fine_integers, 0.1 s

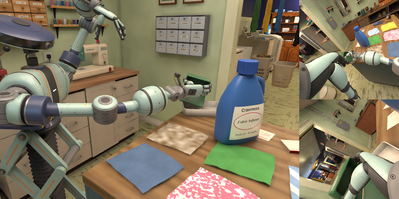R 811 170 137, 24 97 9, 95 -22 -21, 96, tips 14 -21 118, 21 115 117, 4 113 122, -13 113 119. L 378 73 370, 0 0 -100, -100 0 0, 96, tips 15 12 123, 21 -106 124, 4 -106 125, -13 -107 122. Camera 587 -894 429, -3 94 -35, 100 3 0
81052,16981,13716,-13770,-8610,-12770,9600,1416,-2108,11761,2123,11487,11717,388,11292,12165,-1256,11278,11863,37782,7330,37022,-22218,22169,45,9600,1503,1201,12308,2109,-10564,12424,399,-10618,12530,-1254,-10691,12154

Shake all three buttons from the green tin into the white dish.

81117,16300,14567,-12621,-8040,-13489,9600,1201,905,12461,2120,10067,12214,489,9603,12429,-1226,10179,12207,37766,7329,37006,-22210,22160,44,9600,1503,1201,12308,2109,-10564,12424,399,-10618,12530,-1254,-10691,12154
